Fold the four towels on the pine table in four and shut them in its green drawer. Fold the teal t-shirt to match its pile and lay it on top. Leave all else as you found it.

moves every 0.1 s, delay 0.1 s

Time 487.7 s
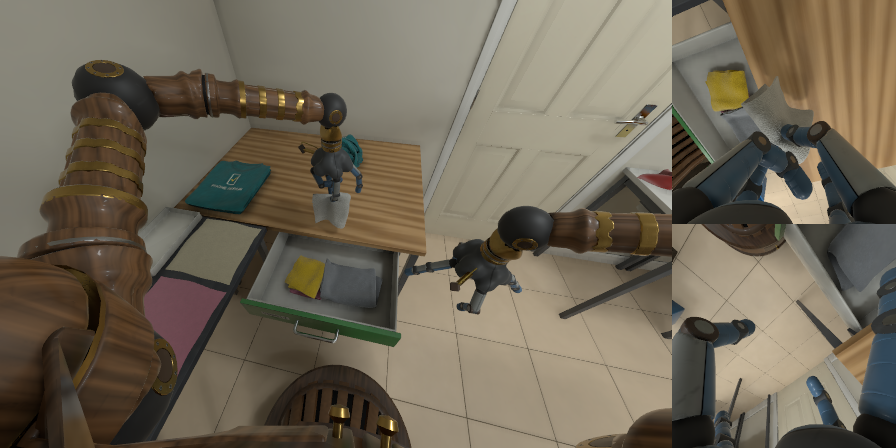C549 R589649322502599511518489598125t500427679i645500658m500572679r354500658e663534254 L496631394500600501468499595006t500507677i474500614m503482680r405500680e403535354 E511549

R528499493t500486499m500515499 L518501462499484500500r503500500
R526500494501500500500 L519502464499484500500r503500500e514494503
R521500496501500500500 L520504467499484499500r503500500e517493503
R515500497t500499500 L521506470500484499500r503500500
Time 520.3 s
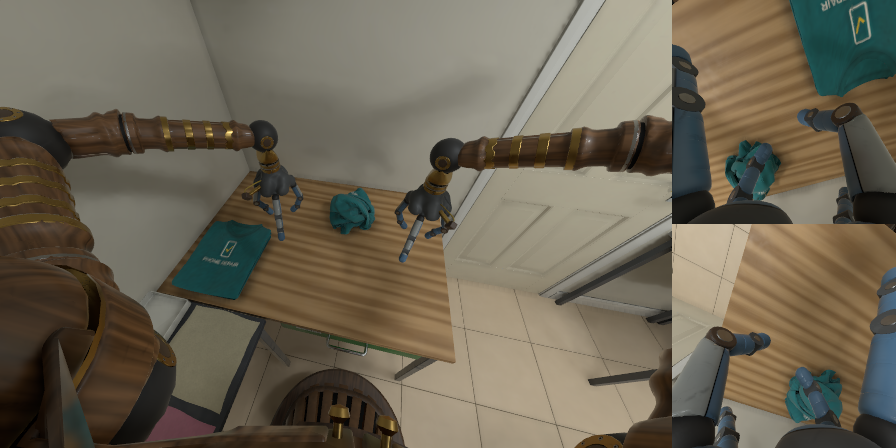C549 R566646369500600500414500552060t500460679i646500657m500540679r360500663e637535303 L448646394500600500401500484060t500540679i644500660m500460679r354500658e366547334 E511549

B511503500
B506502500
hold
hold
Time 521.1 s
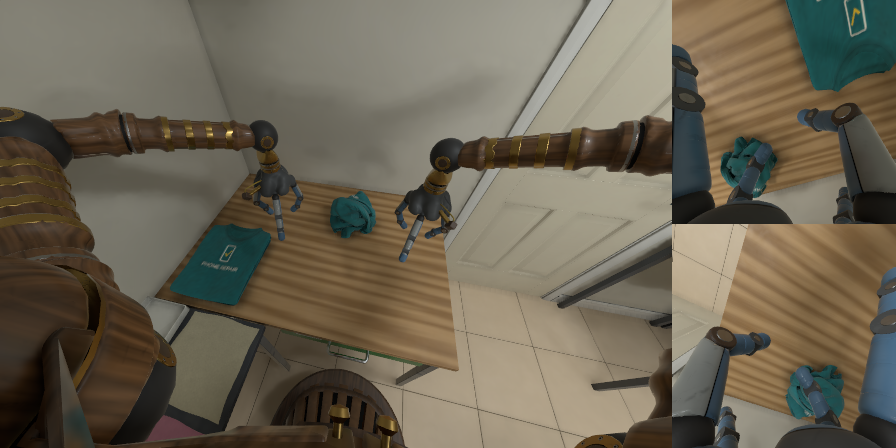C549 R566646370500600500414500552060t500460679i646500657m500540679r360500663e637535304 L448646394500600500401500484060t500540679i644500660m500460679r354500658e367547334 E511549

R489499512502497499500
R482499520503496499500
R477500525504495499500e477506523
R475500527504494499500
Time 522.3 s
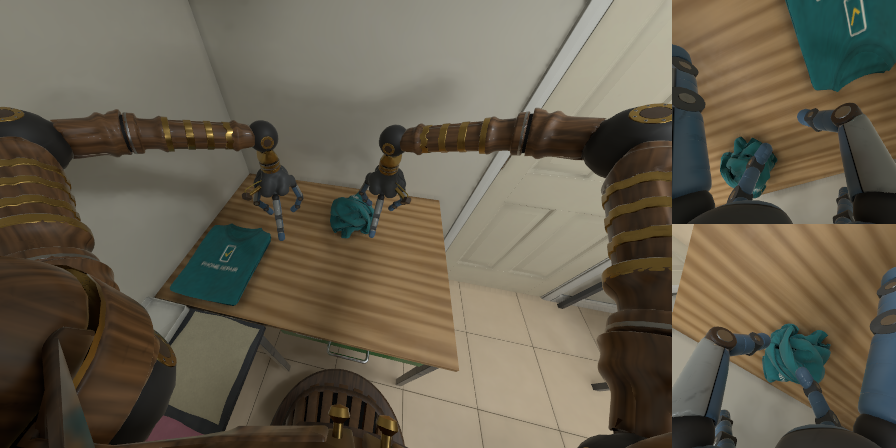C549 R537648404504599516405499530060t500460679i646500657m500540679r356500659e609544327 L448646394500600500401500484060t500540679i644500660m500460679r354500658e367547334 E511549

R478509527508495498500r498500498e470510516
R478509527508495498500e472512514
R479508526507495498500e473515513
R484507521506496498500e477512510
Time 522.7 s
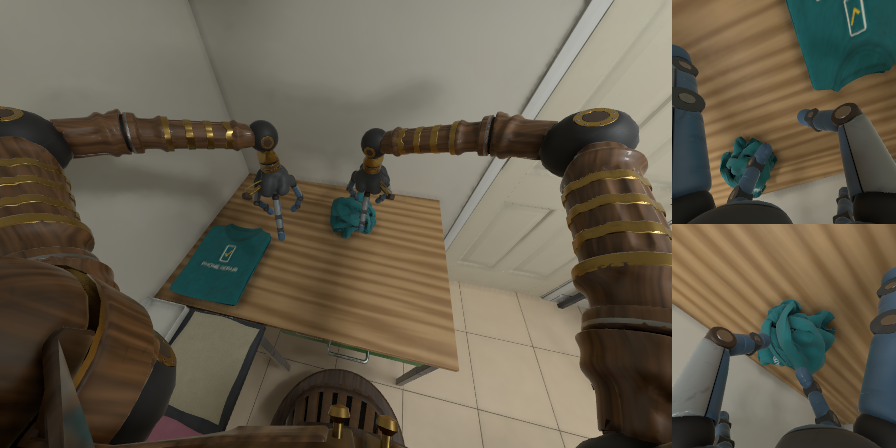C549 R527652417506596526403500523060t500460679i646500657m500540679r354500657e597548333 L448646394500600500401500484060t500540679i644500660m500460679r354500658e367547334 E511549

R489505514505497499500
R495502506
R499500501
R501498499501500500500
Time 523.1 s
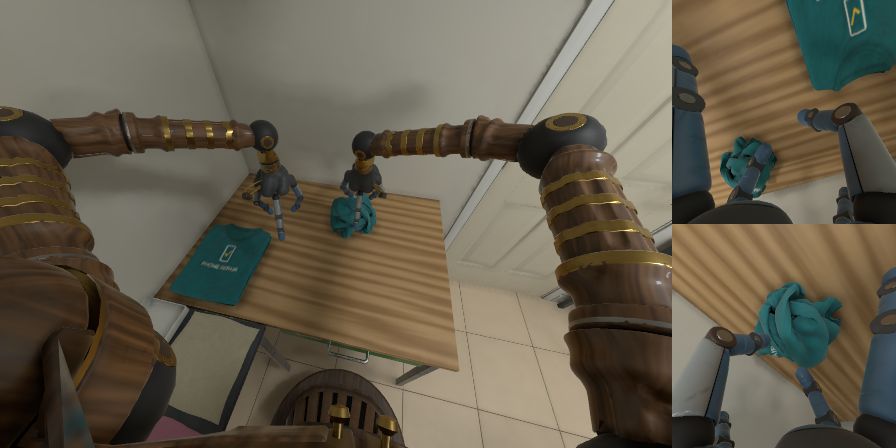C549 R524654421506595530402500520060t500460679i646500657m500540679r354500657e593550334 L448646394500600500401500484060t500540679i644500660m500460679r354500658e367547334 E511549

hold
hold
hold
R502502499500496499500t500505500m500495500 L498499497500499500500
R503505500500492497500 L495499495500498500500
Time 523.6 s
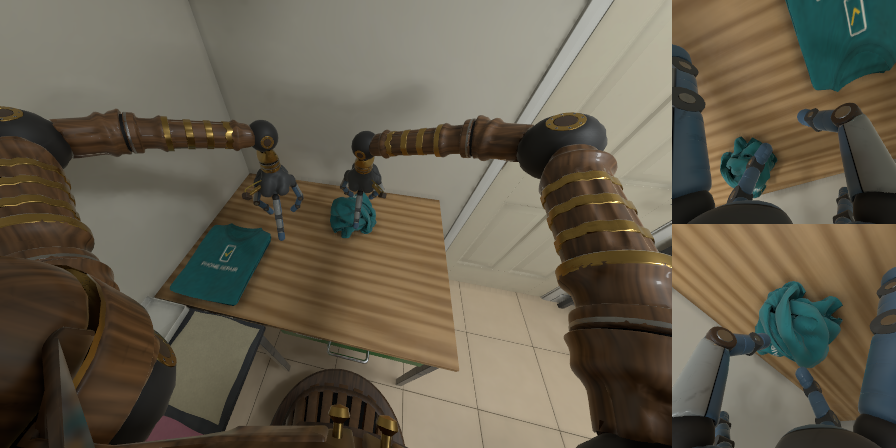C549 R524653421506595530402500519060t500460679i646500657m500540679r354500657e593550334 L448646394500600500401500483060t500540679i644500660m500460679r354500658e366547334 E511549

R503509500499488496500t500502499m500497499r501500501 L492499493500497500500
R502511500499485496500t500505498i496500503m500491497r504500504 L490499492500497500500
R503512501499484495500t500502499i499500500m500498499r500500501e495511503 L489499492500497500500
R503512501499483495500t500505499i497500502m500494498r503500503e494509503 L489499492500496500500
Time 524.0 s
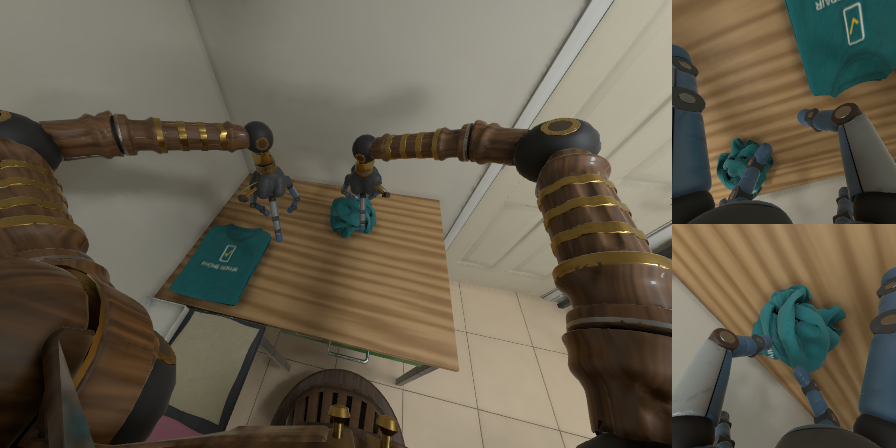C549 R525658422506595530400507499047t500466678i644500659m500532677r355500659e593553335 L444646392500600500402500479060t500540679i644500660m500460679r354500658e363547330 E511549

R503512501499483495500t500506498i494500505m500491497r505500504e495508502 L488499491500496500500
R503512501499484495500t500506498i493500506r509500507 L488499491500496500500
R503512501499484495500t500496502i504500497m500506503r497500497 L489499491500496500500
R503512501499483495500 L489499492500497500500
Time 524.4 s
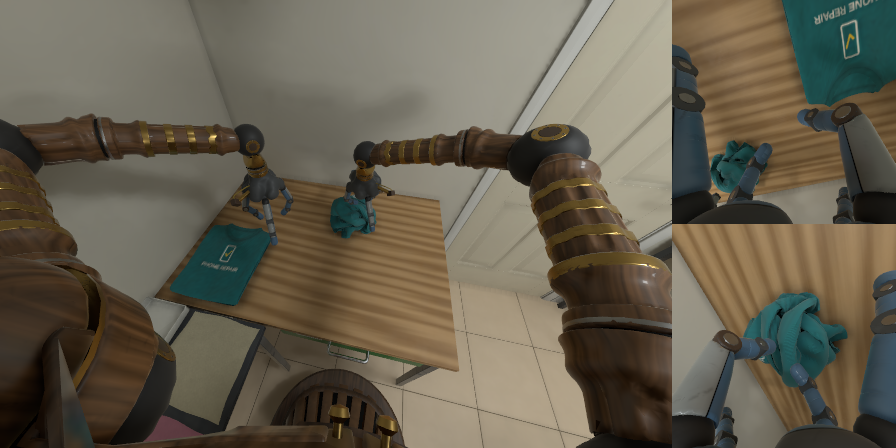C549 R526664423506595529405514474032t500472676i638500664m500524675r362500664e591557336 L439646388500600500404501473060t500540679i644500660m500460679r354500658e358546326 E511549

R503512501499484496500 L489499492500497501500
R503513501499486496500m500504501 L489500491499496501500e495498494
R502515501499489497500 L489501491499496500500e495499494
R502515502500493498500r499500499 L489501491500497500500
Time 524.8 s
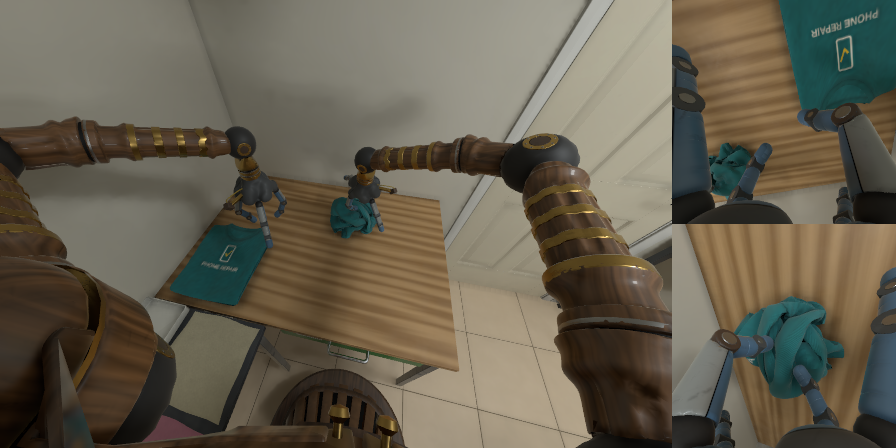C549 R527670424506596528415519452049t500466679i646500658m500534679r355500658e590561336 L433646385500600500405500468060t500540679i644500660m500460679r354500658e355545321 E511549

R502515503500495498500 L489502491500497500500
R501516502500496499500e490512503 L490502491500497500500
R502516502500496499500e491512502 L490502492500497500500
R502514502501496499500 L491502492500497500500
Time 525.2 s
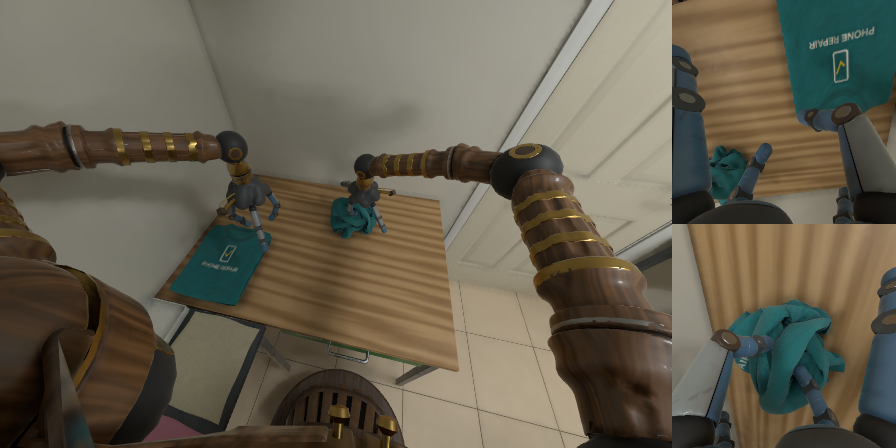C549 R527678426506596528419521445050t500465679i646500658m500535679r354500657e588566337 L428648382500600500407500463060t500540679i644500660m500460679r354500658e352545317 E511549

R501512502501496499500 L493502493500497500500
R501510500500497499500 L495501494
R501504500 L497499497
hold
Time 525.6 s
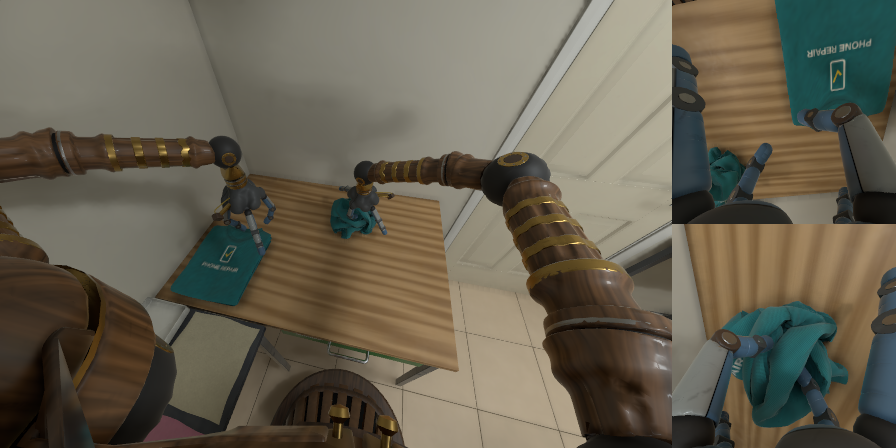C549 R528684427506596528423522441050t500466679i646500658m500535679r354500657e587570337 L425649380500600500408500460060t500540679i644500660m500460679r354500658e350546314 E511549

R501499499 L501499499
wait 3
Rt500503500m500497500
Rt500505500m500495500
Rt500505500
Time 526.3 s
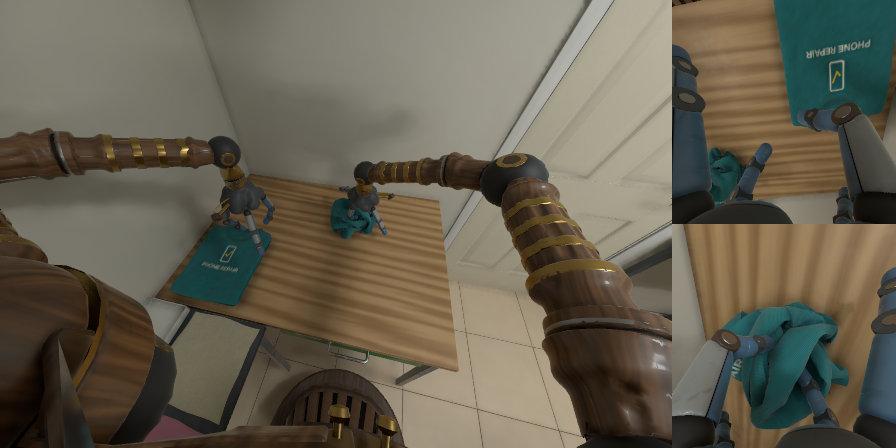C549 R528684427506596528422522441047t500467679i646500658m500534679r354500657e587570337 L425649380500600500408500460060t500540679i644500660m500460679r354500658e350546315 E511549

Rt500505500m500495500
Rt500505500m500495500
Rt500505500m500495500
Rt500505500m500494500
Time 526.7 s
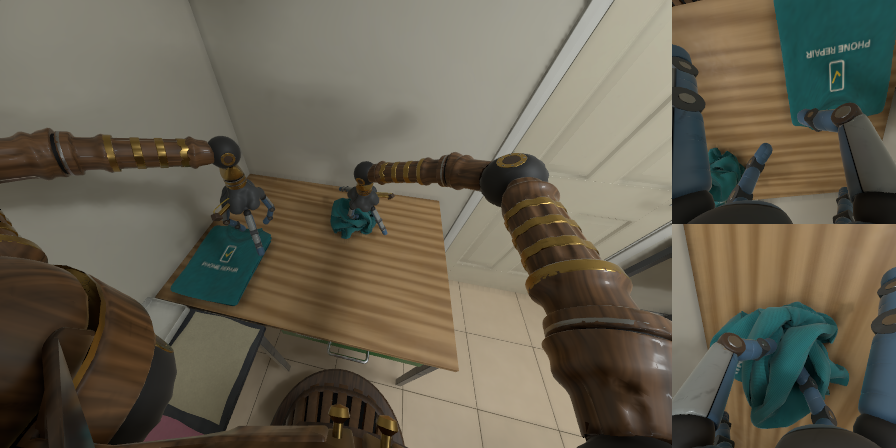C549 R528684427506596528422522441035t500473679i646500658m500528679r354500657e587570337 L425649380500600500408500460060t500540679i644500660m500460679r354500658e350546315 E511549

Rt500505500m500494500
Rt500505500m500494500
Rt500505500m500494500
Rt500505500m500494500
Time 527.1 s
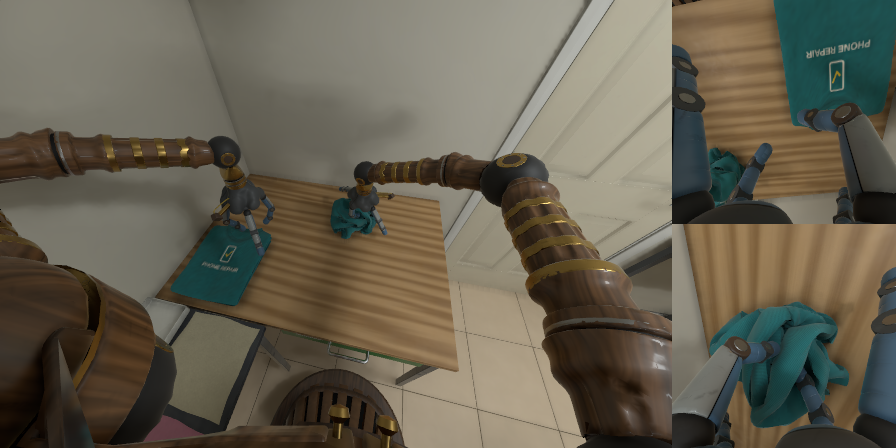C549 R528684427506596528422522441023t500480679i646500658m500522679r354500657e587570337 L425649380500600500408500460060t500540679i644500660m500460679r354500658e350546315 E511549

Rt500505500m500494499
Rt500505500m500493499
Rt500506499m500494499
Rt500506500m500494500
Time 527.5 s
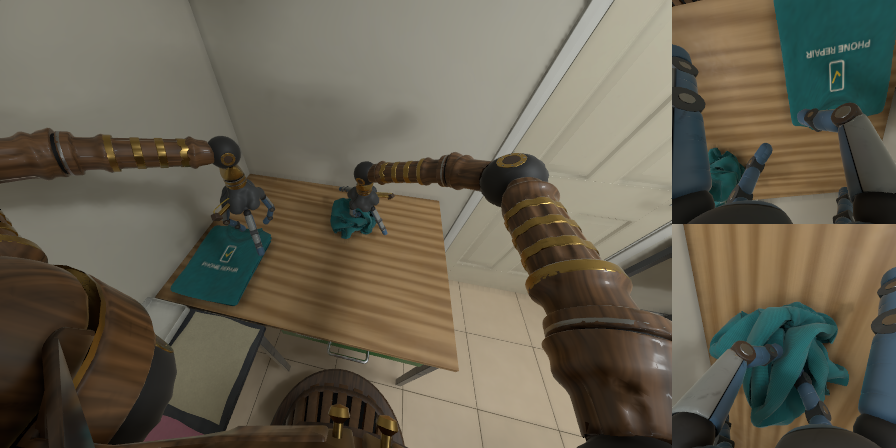C549 R528684427506596528422522441010t500485679i646500658m500515679r354500657e587570337 L425649380500600500408500460060t500540679i644500660m500460679r354500658e350546315 E511549

Rt500505500m500494500
Rt500505500m500494500
Rt500507499m500492500
Rt500509499m500490500
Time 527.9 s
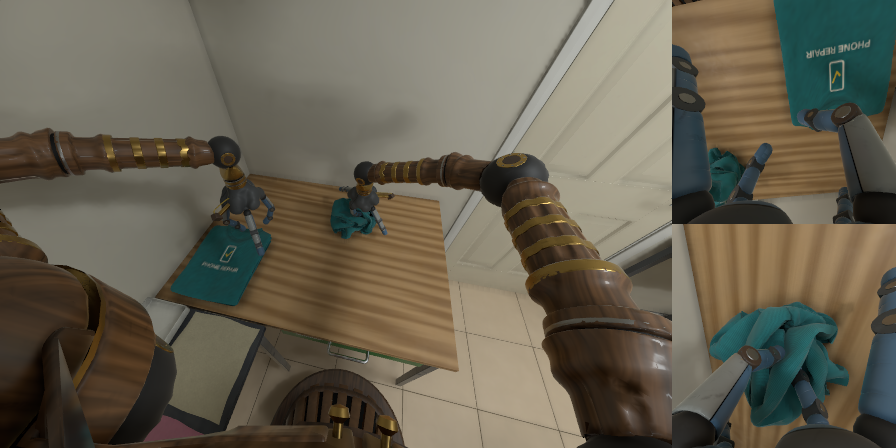C549 R528684427506596528422522441004t500489681i646500658m500512681r354500657e587570337 L425649380500600500408500460060t500540679i644500660m500460679r354500658e350546315 E511549

Rt500509496i499500501m500489494r501500501
Rt500517490i494500505m500475487r506500505
Rt500524484i493500506m500465479r508500506
Rt500525484i492500506m500462478r508500506
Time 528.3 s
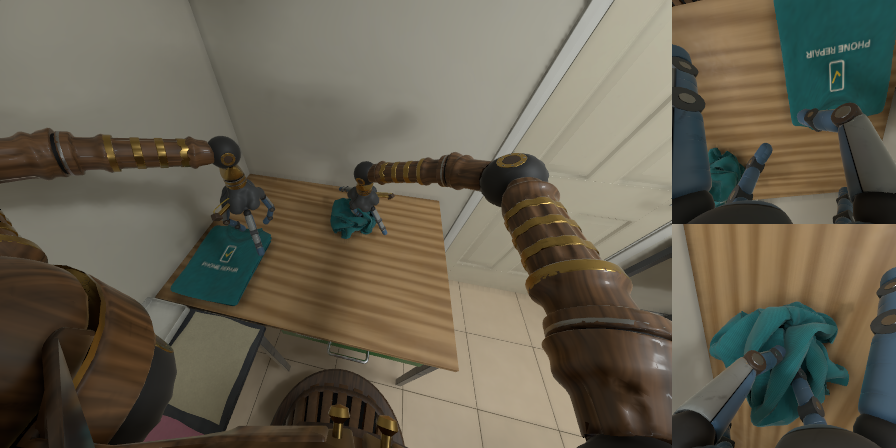C549 R528684427506596528422522441002t500490682i643500660m500511683r357500660e587570337 L425649380500600500408500460060t500540679i644500660m500460679r354500658e350546315 E511549

Ri492500506r508500506
Ri492500506r508500506
Ri492500505r508500505
Ri492500505r508500505
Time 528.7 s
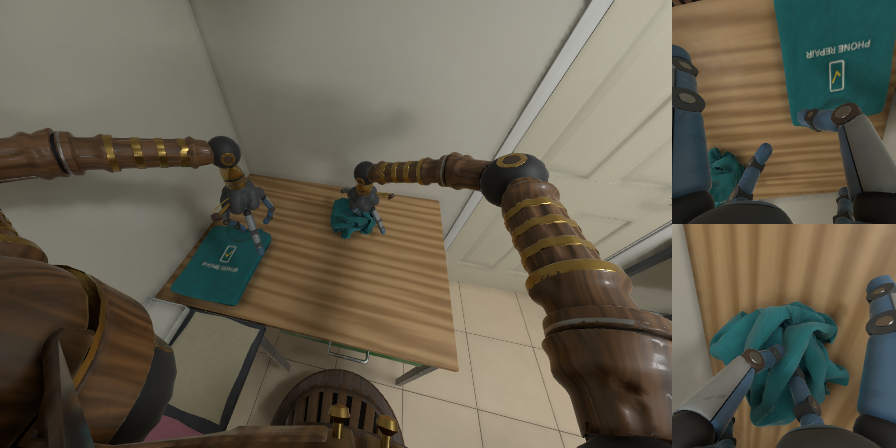C549 R528684427506596528422522441001t500488683i634500667m500508683r367500667e587570337 L425649380500600500408500460060t500540679i644500660m500460679r354500658e350546315 E511549

Ri492500505r508500505
Ri492500505r508500505
R501498498i491500505r508500504
R501493497i493500504r509500504
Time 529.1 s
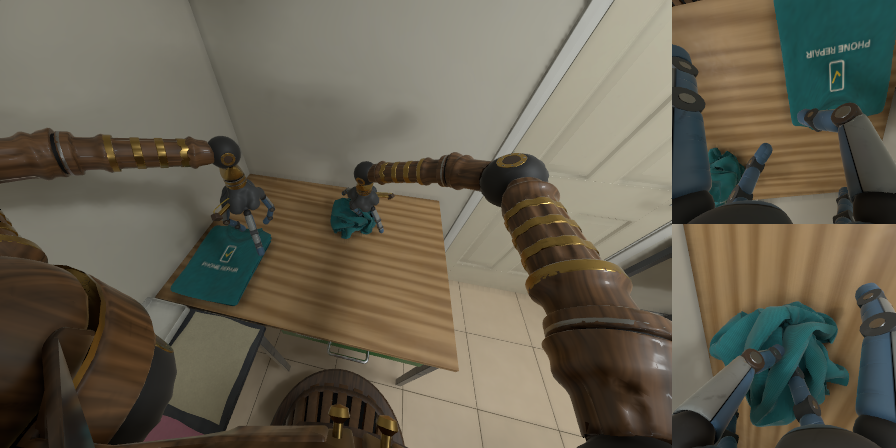C549 R528684427506596528422522441001t500488683i624500673m500508683r376500673e587570337 L425649380500600500408500460060t500540679i644500660m500460679r354500658e350546315 E511549

R500487496i495500502r507500503
R500479495i496500502
R500473495e503484499 Le502503503
R499471494i498500501r501500501e502482499
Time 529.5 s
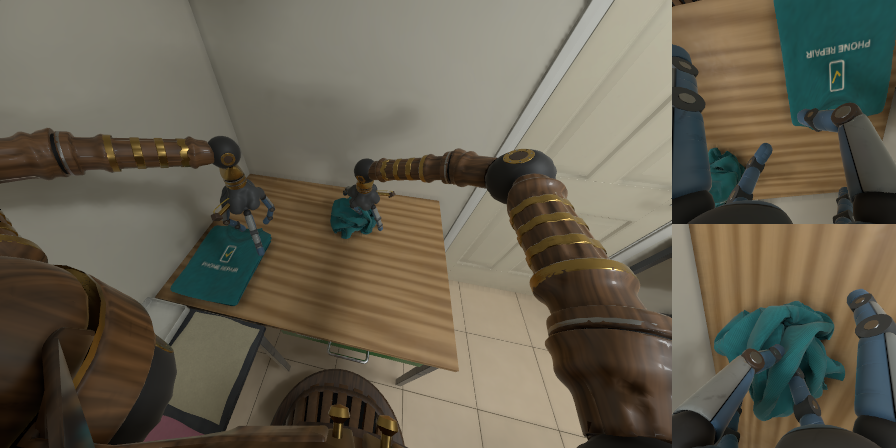C549 R527677426506596529422522441001t500488683i617500677m500508683r384500676e589564337 L425649380500600500408500460060t500540679i644500660m500460679r354500658e350546314 E511549

R499471493e502484499
R500470493e503483498
R500471492500500500500
R499471489501499500500
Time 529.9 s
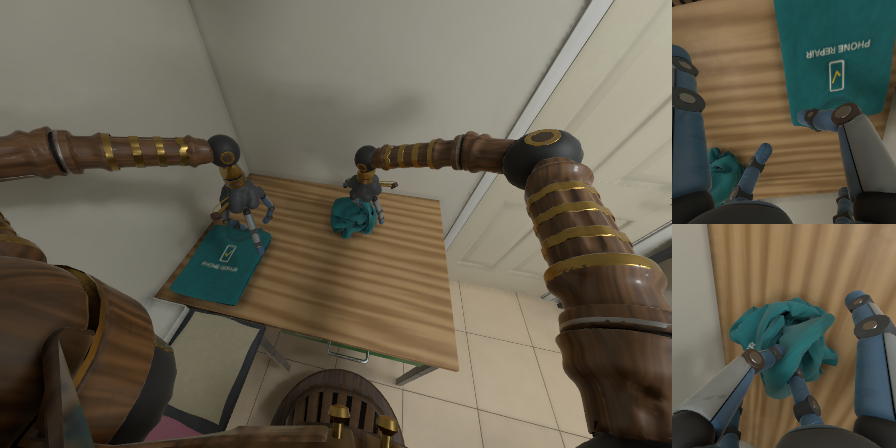C549 R527664423506596529422523441001t500488683i616500677m500508683r385500677e592554335 L425648380500600500408500460060t500540679i644500660m500460679r354500658e350545314 E511549

R499469487502499499500
R499467483504498498500e506474494
R499467480505497497500e505470493
R499466478506497497500e506470491
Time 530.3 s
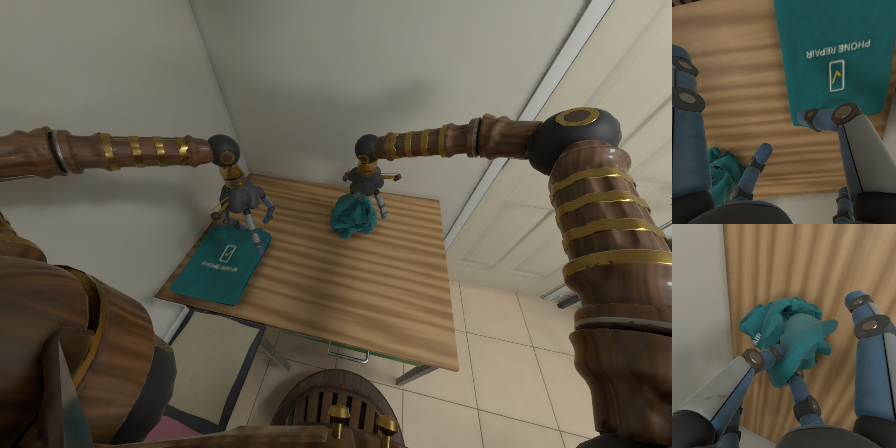C549 R526650417507594534424527440001t500488683i616500677m500508683r385500677e597541332 L425648380500600500408500460060t500540679i644500660m500460679r354500658e350545314 E511549

R499466477506497497500e506471490
R499467477506497497500e507478491
R499467477505497497500e513491492
R499467477505497497500e518502493
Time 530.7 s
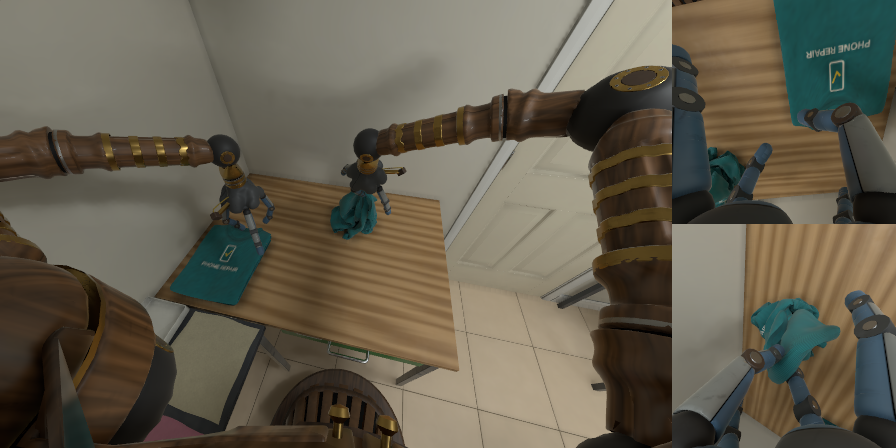C549 R525636408510590543429537440001t500488683i616500677m500508683r385500677e602531327 L425649380500600500408500460060t500540679i644500660m500460679r354500658e350546315 E511549

R499467478506497497500e516501493
R499467478506497497500e513501494
R498466477506497496500e512500494
R499467477506497496500e511503495
